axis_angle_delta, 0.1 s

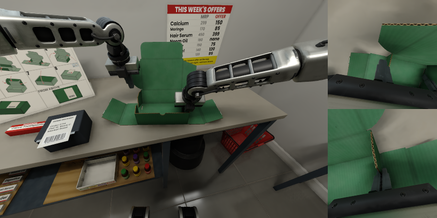R 512 -96 20, 48 1 -88, 2 -100 0, 2. L 558 147 116, 25 -4 -97, 2 -100 5, 0. Base. Head 0 42. Camera 123 0 364, 74 0 -67, 0 -100 0

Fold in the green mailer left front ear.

right position: 0.1 0.0 -0.6; rotation: -0.05 0.85 0.53 0.1; gripper: 0.0
left position: 1.4 -2.6 -1.6; rotation: 0.74 -0.68 0.03 3.3; gripper: 0.0
base: 0.0 0.0 0.0
